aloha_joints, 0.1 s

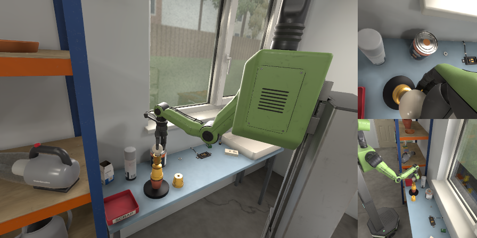R joints 28 4 78 -106 65, 534 -171 291, -24 51 -83, 31 -77 -56, 53, tips 12 12 124, 21 80 126, 4 78 125, -12 75 122. Torso joints 937. Base. Camera 55 555 812, 42 -83 -36, -88 -47 7
[0.481, 0.062, 1.365, -1.845, 1.140, 0.55, 0.012, 0.012, 0.124, 0.021, 0.080, 0.126, 0.004, 0.078, 0.125, -0.012, 0.075, 0.122, 0.937, 0.000, 0.000, 0.000]

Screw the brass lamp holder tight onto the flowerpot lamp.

[0.483, 0.063, 1.376, -1.845, 1.044, 0.60, 0.011, 0.009, 0.124, 0.021, 0.083, 0.126, 0.004, 0.082, 0.125, -0.012, 0.079, 0.122, 0.937, 0.000, 0.000, 0.000]
